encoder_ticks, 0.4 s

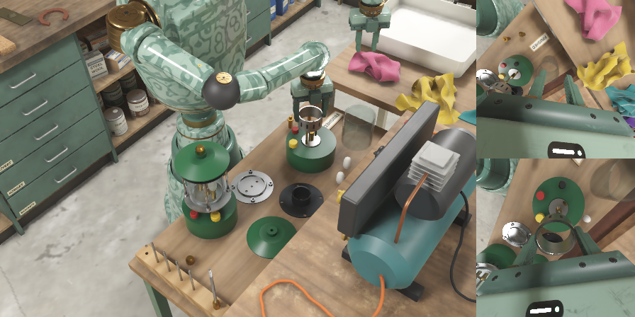R joints 82 3 -92 82 -135 104 -92, 433 49 203, 0 0 -100, 65 76 0, 71. L joints 118 55 -118 105 128 -93 24, 458 303 309, 1 0 -100, 76 65 1, 36. Torso joints 388. Base. Camera 1049 -919 1209, -48 50 -72, 77 64 -6
2981,2083,1006,2985,513,3232,997,71,3387,2678,702,3247,3499,989,2322,36,388,0,0,2048

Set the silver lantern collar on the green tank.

2942,2027,989,2918,498,3194,1012,65,3387,2680,702,3248,3500,989,2322,36,387,0,0,2048
